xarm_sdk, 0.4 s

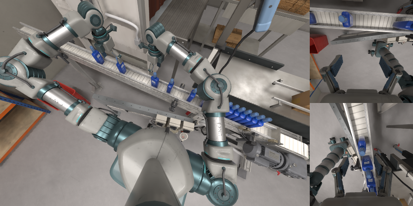R 443 204 290, -1 0 -100, 98 -19 -1, 69. L 363 432 344, 0 0 -100, 0 -100 0, 96. Base. Head 25 69. Camera 63 30 806, 33 15 -93, 42 -91 0
right.set_servo_cartesian([442.8, 204.0, 289.8, -179.7, 0.3, 79.0])
right.set_gripper_position(611)
left.set_servo_cartesian([363.2, 431.9, 344.0, 179.9, 0.1, 0.1])
left.set_gripper_position(850)
base.move(0.0, 0.0, 0.0)
head.move(25.0, 68.8)

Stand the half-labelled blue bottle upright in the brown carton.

right.set_servo_cartesian([444.1, 203.2, 272.4, -179.6, 0.4, 79.5])
left.set_servo_cartesian([363.2, 431.7, 344.0, 180.0, 0.0, 0.1])
